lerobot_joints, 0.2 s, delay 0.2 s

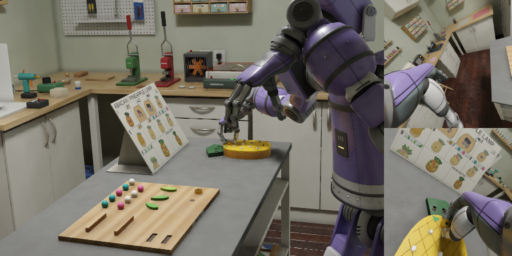R joints -21 42 83 55 59 -63 -39, 15 -778 912, -1 0 -100, 68 -73 -1, 19, tips 14 29 124, 24 63 126, 7 63 125, -10 41 66. L joints 89 52 -34 119 70 -114 48, 427 234 1281, 0 0 -100, -100 0 0, 96, tips 15 12 123, 21 -106 124, 4 -106 125, -13 -107 122. Torso joints 519. Base. Camera 954 1235 1569, -35 -90 -26, -93 37 -4
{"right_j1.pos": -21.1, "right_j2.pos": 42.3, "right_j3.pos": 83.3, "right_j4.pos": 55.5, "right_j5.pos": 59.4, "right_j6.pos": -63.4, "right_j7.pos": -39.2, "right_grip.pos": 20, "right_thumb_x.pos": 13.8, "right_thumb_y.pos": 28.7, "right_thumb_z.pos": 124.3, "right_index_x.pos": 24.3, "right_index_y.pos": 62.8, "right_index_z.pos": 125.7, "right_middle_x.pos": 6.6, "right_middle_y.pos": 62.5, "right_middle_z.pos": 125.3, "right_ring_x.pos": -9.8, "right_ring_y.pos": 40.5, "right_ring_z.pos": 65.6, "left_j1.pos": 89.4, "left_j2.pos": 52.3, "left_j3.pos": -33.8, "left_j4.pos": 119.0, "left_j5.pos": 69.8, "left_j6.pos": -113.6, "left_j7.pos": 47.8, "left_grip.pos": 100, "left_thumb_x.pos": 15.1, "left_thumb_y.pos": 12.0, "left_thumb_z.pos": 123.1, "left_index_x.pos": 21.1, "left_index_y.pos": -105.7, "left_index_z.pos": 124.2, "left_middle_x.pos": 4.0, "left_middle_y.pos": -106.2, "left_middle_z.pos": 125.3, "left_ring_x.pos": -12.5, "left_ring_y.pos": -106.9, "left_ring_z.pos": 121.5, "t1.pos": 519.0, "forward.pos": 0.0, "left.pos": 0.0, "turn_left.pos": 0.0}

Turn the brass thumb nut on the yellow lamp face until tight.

{"right_j1.pos": -12.1, "right_j2.pos": 34.9, "right_j3.pos": 77.9, "right_j4.pos": 74.1, "right_j5.pos": 17.7, "right_j6.pos": -67.3, "right_j7.pos": 22.4, "right_grip.pos": 1, "right_thumb_x.pos": 19.0, "right_thumb_y.pos": 58.5, "right_thumb_z.pos": 112.5, "right_index_x.pos": 21.2, "right_index_y.pos": 46.0, "right_index_z.pos": 119.2, "right_middle_x.pos": 5.6, "right_middle_y.pos": 49.5, "right_middle_z.pos": 118.3, "right_ring_x.pos": -9.8, "right_ring_y.pos": 40.6, "right_ring_z.pos": 60.3, "left_j1.pos": 89.2, "left_j2.pos": 52.3, "left_j3.pos": -33.9, "left_j4.pos": 118.9, "left_j5.pos": 69.6, "left_j6.pos": -113.4, "left_j7.pos": 47.8, "left_grip.pos": 100, "left_thumb_x.pos": 15.1, "left_thumb_y.pos": 12.0, "left_thumb_z.pos": 123.1, "left_index_x.pos": 21.1, "left_index_y.pos": -105.7, "left_index_z.pos": 124.2, "left_middle_x.pos": 4.0, "left_middle_y.pos": -106.2, "left_middle_z.pos": 125.3, "left_ring_x.pos": -12.5, "left_ring_y.pos": -106.9, "left_ring_z.pos": 121.5, "t1.pos": 519.5, "forward.pos": -0.1, "left.pos": -0.2, "turn_left.pos": 0.0}
